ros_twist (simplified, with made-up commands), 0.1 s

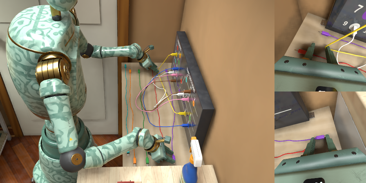R 534 -356 20, 71 -3 -70, -5 -100 -2, 36. L 578 313 23, 71 5 -70, 6 -100 -1, 37. Base. Camera 257 -1037 1026, 11 74 -66, 99 -12 4

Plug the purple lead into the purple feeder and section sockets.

right_twist: {linear: {x: 0.000, y: 0.000, z: 0.000}, angular: {x: 0.00, y: 0.00, z: 0.00}}
right_gripper: {position: 0.036}
left_twist: {linear: {x: -0.003, y: 0.004, z: 0.000}, angular: {x: 0.00, y: 0.00, z: 0.00}}
left_gripper: {position: 0.036}
cmd_vel: {linear: {x: 0.000, y: 0.000}, angular: {z: 0.00}}
